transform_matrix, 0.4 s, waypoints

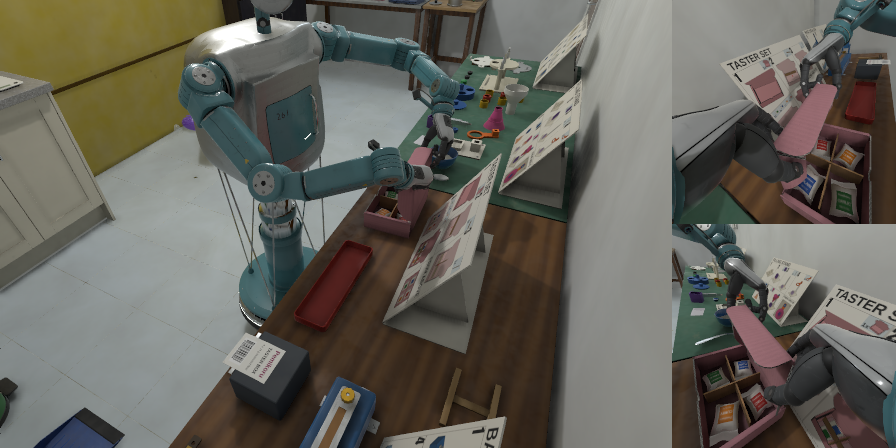R 542 4 163, -37 37 -85, 65 76 5, 28, tips 15 17 125, 15 77 125, 6 44 74. L 513 163 163, -22 -47 -85, -88 48 -4, 28, tips 14 -17 124, 15 -77 125, 6 -43 74. Base. Camera 910 -791 772, -47 60 -65, 80 60 -2
right matrix: -0.662 0.653 -0.368 0.542 0.540 0.756 0.370 0.004 0.519 0.046 -0.853 0.163; gripper: 0.028; thumb: 0.015 0.017 0.125; index: 0.015 0.077 0.125; middle: 0.006 0.044 0.074
left matrix: -0.424 -0.879 -0.218 0.513 -0.741 0.475 -0.474 0.163 0.520 -0.039 -0.853 0.163; gripper: 0.028; thumb: 0.014 -0.017 0.124; index: 0.015 -0.077 0.125; middle: 0.006 -0.043 0.074
base: 0.000 0.000 0.000

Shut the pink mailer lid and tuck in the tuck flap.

right matrix: -0.804 0.562 -0.196 0.519 0.481 0.808 0.341 0.004 0.350 0.180 -0.919 0.157; gripper: 0.029; thumb: 0.015 0.016 0.125; middle: 0.006 0.043 0.074
left matrix: -0.580 -0.812 -0.063 0.492 -0.734 0.555 -0.392 0.157 0.353 -0.181 -0.918 0.157; gripper: 0.024; thumb: 0.016 -0.021 0.124
